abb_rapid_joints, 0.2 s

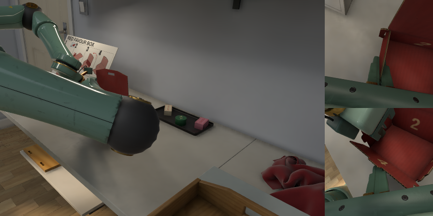R joints 78 50 -95 129 -143 46 11, 410 -51 85, 27 65 -71, 92 -39 0, 0. L joints 104 14 -116 109 -142 87 93, 469 45 67, 37 8 -92, 26 -97 2, 1. Torso joints 292. Base. Camera 63 -763 478, 64 66 -39, 74 -67 6
T_ROB_R: MoveAbsJ [77.5,49.9,-95.5,128.9,-142.9,45.8,11.0], vmax, fine, tool0;
T_ROB_R: g_MoveTo 0.0;
T_ROB_L: MoveAbsJ [103.8,13.7,-116.0,109.2,-141.9,87.2,93.3], vmax, fine, tool0;
T_ROB_L: g_MoveTo 1.2;
Set_torso [292.0];
Set_base [0.0,0.0,0.0];

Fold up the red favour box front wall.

T_ROB_R: MoveAbsJ [79.6,48.0,-94.9,127.7,-140.7,46.8,10.5], vmax, fine, tool0;
T_ROB_L: MoveAbsJ [103.8,13.6,-116.1,109.3,-142.0,87.2,93.3], vmax, fine, tool0;
T_ROB_L: g_MoveTo 0.0;
Set_base [0.1,-0.2,0.0];
